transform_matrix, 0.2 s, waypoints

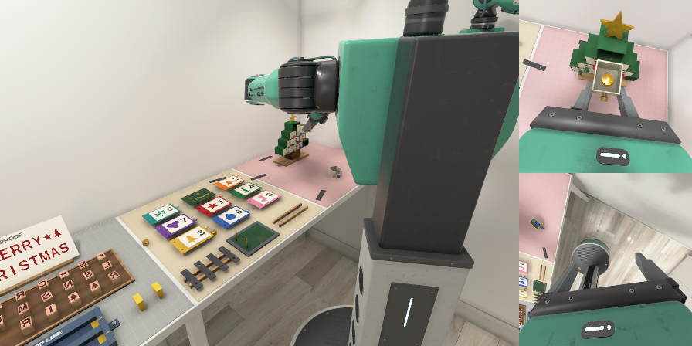R 492 -304 1245, 0 0 -100, 0 -100 0, 110. L 717 250 966, 34 52 -78, 83 -56 0, 47. Base. Camera -631 201 1366, 88 20 -43, 20 -98 -6
right matrix: 1.000 0.000 -0.002 0.492 0.000 -1.000 0.001 -0.304 -0.002 -0.001 -1.000 1.245; gripper: 0.110
left matrix: 0.438 0.830 0.344 0.717 0.650 -0.557 0.517 0.250 0.621 -0.003 -0.784 0.966; gripper: 0.047
base: 0.000 0.000 0.000

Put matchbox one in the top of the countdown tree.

right matrix: 1.000 0.000 -0.002 0.492 0.000 -1.000 0.000 -0.304 -0.002 0.000 -1.000 1.244
left matrix: 0.452 0.825 0.338 0.721 0.650 -0.564 0.509 0.257 0.611 -0.010 -0.791 0.966; gripper: 0.043
